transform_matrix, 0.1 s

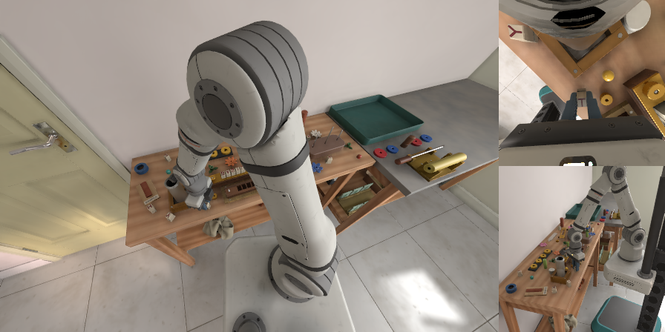R 301 296 27, 0 0 -100, 95 -31 0, 16. Base. Camera -2 145 647, 61 -4 -79, -7 -100 0
matrix: 0.312 0.950 -0.002 0.301 0.950 -0.312 -0.003 0.296 -0.003 -0.001 -1.000 0.027; gripper: 0.016
base: 0.000 0.000 0.000

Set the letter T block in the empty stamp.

matrix: 0.313 0.950 -0.002 0.301 0.950 -0.313 -0.002 0.296 -0.003 -0.001 -1.000 0.031; gripper: 0.010
